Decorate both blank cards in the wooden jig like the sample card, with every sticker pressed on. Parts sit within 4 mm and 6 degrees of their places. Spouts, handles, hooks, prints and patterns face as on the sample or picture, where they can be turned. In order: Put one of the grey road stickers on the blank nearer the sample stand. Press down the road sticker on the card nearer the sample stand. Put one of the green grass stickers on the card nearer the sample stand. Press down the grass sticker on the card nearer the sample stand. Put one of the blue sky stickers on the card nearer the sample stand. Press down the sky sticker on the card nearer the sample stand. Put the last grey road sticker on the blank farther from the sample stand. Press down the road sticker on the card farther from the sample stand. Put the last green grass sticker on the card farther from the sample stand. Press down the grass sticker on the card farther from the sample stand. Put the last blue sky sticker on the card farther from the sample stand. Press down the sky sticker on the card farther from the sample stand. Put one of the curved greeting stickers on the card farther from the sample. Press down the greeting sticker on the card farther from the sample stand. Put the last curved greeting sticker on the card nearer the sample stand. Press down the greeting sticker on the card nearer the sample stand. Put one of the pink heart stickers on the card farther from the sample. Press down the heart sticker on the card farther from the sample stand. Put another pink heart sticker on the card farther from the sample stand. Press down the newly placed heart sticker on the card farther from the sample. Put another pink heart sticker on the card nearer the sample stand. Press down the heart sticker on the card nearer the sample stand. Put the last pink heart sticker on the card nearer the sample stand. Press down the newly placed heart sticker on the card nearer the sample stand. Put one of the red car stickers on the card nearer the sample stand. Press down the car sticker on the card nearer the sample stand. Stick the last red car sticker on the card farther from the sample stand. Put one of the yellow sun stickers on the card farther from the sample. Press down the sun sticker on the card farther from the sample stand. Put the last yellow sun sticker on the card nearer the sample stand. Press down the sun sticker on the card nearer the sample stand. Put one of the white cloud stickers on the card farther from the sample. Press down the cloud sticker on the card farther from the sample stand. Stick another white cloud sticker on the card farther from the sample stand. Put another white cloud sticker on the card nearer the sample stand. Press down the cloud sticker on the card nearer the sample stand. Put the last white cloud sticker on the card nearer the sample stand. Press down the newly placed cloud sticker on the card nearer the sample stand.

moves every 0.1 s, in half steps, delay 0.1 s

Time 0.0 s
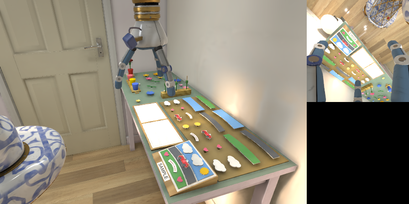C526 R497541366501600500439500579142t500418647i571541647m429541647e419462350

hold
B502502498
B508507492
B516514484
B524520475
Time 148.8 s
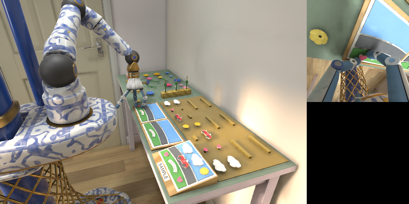C526 R473613473503597476518475405081t500499643i528517647m403556627e416496470

R487478506508502517500i502501500
R485484508508502525500
R480496509510500528500
R489508506507500519500
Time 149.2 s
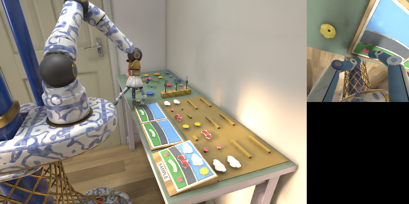C526 R470610474490598480520483404083t500499643i531518646m403556627e421492467

R496514501
R498512500
Ri501499501
Ri503498503
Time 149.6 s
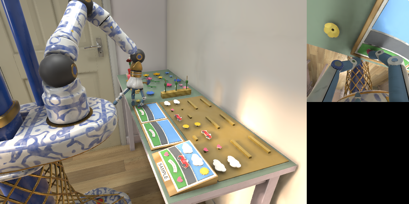C526 R469611475485597483521486403083t500499643i530519645m403556627e425492467

Ri503497503
R498504498i502495503
R502488498500500500500i503495503
R513474496498500498500i505495503
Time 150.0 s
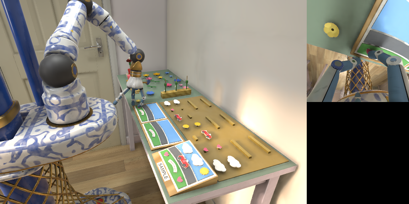C526 R469611475486597483521486403082t500499643i530517647m403556627e425492467

R546472487497500495500i502499500
R582480480497502493500i499503498
R601492476497502492500i498504498
R605498473496502489500e548528515
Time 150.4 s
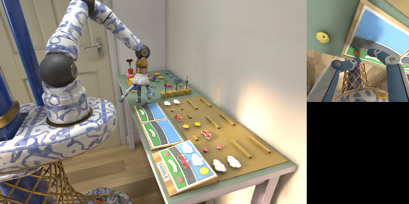C526 R481606472489598481520483403083t500499643i532515647m403556627e428491466

R603500473496502489500i499502499e548534515
R605502475496502489500
R605506475497502490500
R597510476497500490500
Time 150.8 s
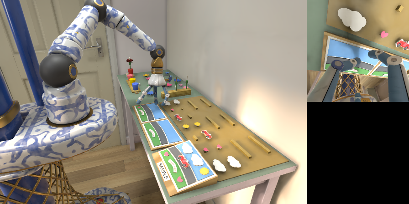C526 R503606466496597478517479404083t500499643i531518646m403556627e439497469

R572520480496500489500
R544528488496500489500
R519520497
R506506499501500496500
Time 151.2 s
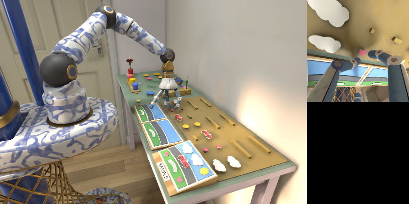C526 R517611463502597475515475404083t500499643i531518646m403556627e448504470

R500500500
hold
hold
hold
R500508500
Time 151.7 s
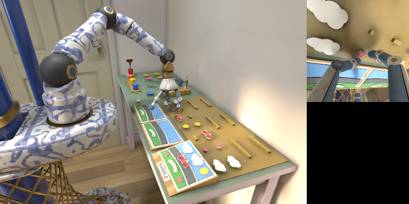C526 R517611463503597476515475404083t500499643i531518646m403556627e448505470

R500514500
R500514500
R500510500
R502506500
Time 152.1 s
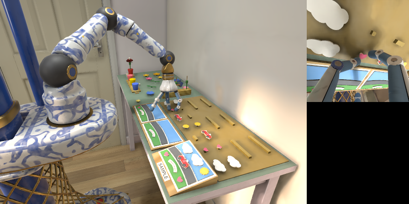C526 R517613463503597475515475404083t500499643i531518646m403556627e449506471

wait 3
Ri499499500
hold
hold
Ri499499500
hold
Ri499499500
Ri499500500
Ri499500500
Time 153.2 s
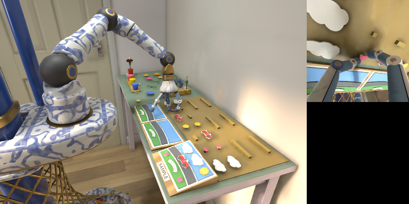C526 R517614463503597476515475404081t500499643i529517646m403556627e449507471

Ri499500500
hold
Ri499499500
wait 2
Ri499499500
hold
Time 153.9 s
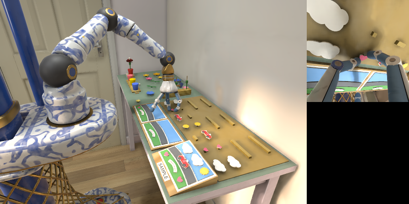C526 R517614463503597476515475404081t500499643i528516646m403556627e449507471

hold
Ri498500500
hold
hold
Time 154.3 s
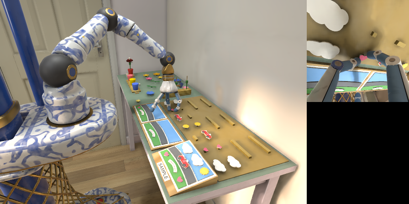C526 R517614463503597476515475404081t500499643i528516646m403556627e449507471

Ri498499500
hold
hold
Ri498499500
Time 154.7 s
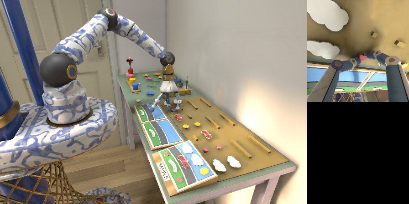C526 R517614463503597476515475404080t500499643i527516647m403556627e449507471

hold
Ri498498500
hold
Ri498498500
Ri497498500
Ri496498499
Ri495497498
hold
Ri495498498
